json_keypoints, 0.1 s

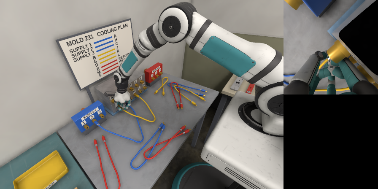R 700 130 57, 11 12 -99, -11 -99 -13, 13, tips 0 -10 147, -14 4 119, 8 15 150, -6 15 149, 20 7 91. Base. Camera 140 460 678, 57 -53 -63, -73 -68 -9
{"arm": {"points": [687.2, 115.8, 175.5, 702.3, 146.1, 59.2, 698.7, 113.8, 55.0], "thumb": [0.0, -9.6, 147.4], "index": [-14.4, 4.4, 118.8], "middle": [8.4, 15.4, 150.0], "ring": [-6.1, 14.9, 148.7], "little": [20.2, 7.3, 90.8]}, "base": [0.0, 0.0, 0.000]}

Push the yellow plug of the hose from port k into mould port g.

{"arm": {"points": [684.7, 115.8, 175.0, 698.5, 139.7, 57.8, 696.3, 120.0, 55.2], "thumb": [0.0, -8.1, 142.9], "index": [-16.1, 5.5, 116.5], "middle": [6.9, 11.9, 147.5], "ring": [-7.1, 13.4, 146.7], "little": [20.2, 6.8, 93.8]}, "base": [-0.2, 0.0, 0.000]}
